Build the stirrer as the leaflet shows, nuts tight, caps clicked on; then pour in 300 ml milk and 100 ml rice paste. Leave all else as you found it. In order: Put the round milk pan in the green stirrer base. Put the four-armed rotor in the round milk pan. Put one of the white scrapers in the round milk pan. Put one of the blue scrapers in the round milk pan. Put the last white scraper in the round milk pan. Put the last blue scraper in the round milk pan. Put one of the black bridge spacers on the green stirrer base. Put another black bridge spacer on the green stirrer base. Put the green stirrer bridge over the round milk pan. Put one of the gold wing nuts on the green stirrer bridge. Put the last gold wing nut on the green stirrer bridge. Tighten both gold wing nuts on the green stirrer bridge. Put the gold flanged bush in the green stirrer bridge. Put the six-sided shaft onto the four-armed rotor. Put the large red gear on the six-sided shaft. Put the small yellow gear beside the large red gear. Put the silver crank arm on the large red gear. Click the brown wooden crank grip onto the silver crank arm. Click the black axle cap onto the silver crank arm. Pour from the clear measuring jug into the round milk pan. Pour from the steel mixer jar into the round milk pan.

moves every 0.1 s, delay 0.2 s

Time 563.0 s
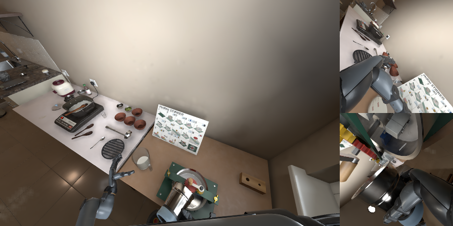C545 R505675265442428538434569531089t516490622i528596625m506594625r483592621e592616231 L434679316568504573573498432096t517526616i530381616m506380617r481381614e440621202 E496546

hold
hold
hold
hold
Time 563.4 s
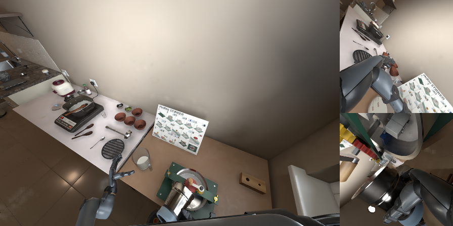C545 R505675265442428538434569531089t516490622i528596625m506594625r483592621e592616231 L434679316568504573573498432096t517526616i530381616m506380617r481381614e440621202 E496546

hold
hold
R499500499502500499500
R498500498505500496500
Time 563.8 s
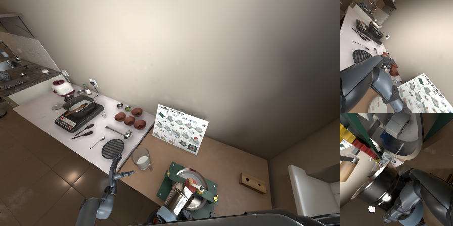C545 R505675265442428538434569531089t516490622i528596625m506594625r483592621e592616231 L434679316568504573573498432096t517526616i530381616m506380617r481381614e440621202 E496546

R496501497508500492500
R495501495511500489500
R495501495513500488500
R496501496514500488500
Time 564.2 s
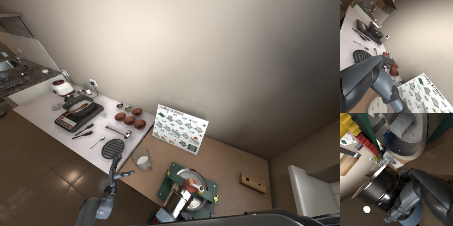C545 R503676263435431530442571539089t516490622i528596625m506594625r483592621e592616229 L434679316568504573573498432096t517526616i530381616m506380617r481381614e440621202 E496546

R497501496514500488500
R497501496514500488500
R498500497514500488500
R498499499514500488500
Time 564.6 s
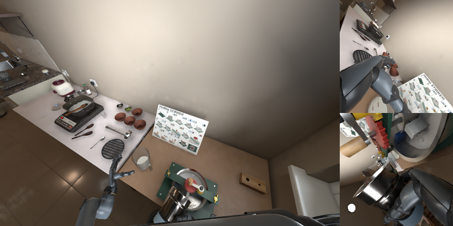C545 R502677261424438517453571553089t516490622i528596625m506594625r483592621e593615228 L434679316568504573573498432096t517526616i530381616m506380617r481381614e440621202 E496546

R499498499513500488500
R500497500513500488500
R501497501514500487500
R501497501514500488500e504493487
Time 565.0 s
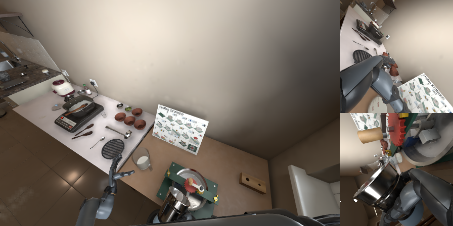C545 R501677260413450505466566567089t516490622i528596625m506594625r483592621e595613225 L434679316568504573573498432096t517526616i530381616m506380617r481381614e440621202 E496546

R502497502514500488500
R502498502514501488500
R503498504514501488500
R504498504513500488500
